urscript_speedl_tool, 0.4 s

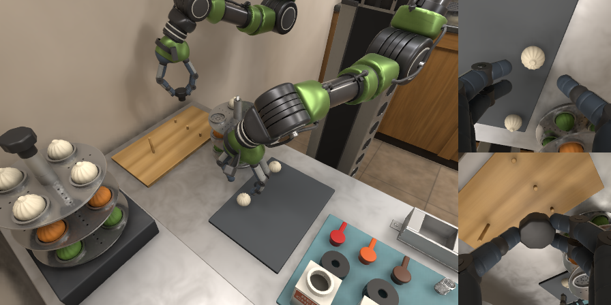R -157 410 691, 3 99 -10, 95 0 30, 27, tips 0 -22 144, 12 23 146, -12 23 146. L 19 488 402, 0 100 1, -88 0 48, 46, tips 0 32 145, 12 -31 147, -12 -31 147. Base. Camera 575, -2 70 72, 100 3 0

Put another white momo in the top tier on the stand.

speedl(in_tool([0.000, 0.000, 0.000, 0.00, 0.00, 0.00]), a=5) # right
rq_move(230) # right
set_thumb([0.000, 0.000, 0.000]) # right
set_index([0.000, 0.000, 0.000]) # right
set_middle([0.000, 0.000, 0.000]) # right
speedl(in_tool([0.001, -0.001, 0.029, 0.00, 0.00, 0.00]), a=5) # left
rq_move(161) # left
set_thumb([0.000, 0.000, 0.000]) # left
set_index([0.000, 0.000, 0.000]) # left
set_middle([0.000, 0.000, 0.000]) # left
set_base([0.000, 0.000, 0.000])
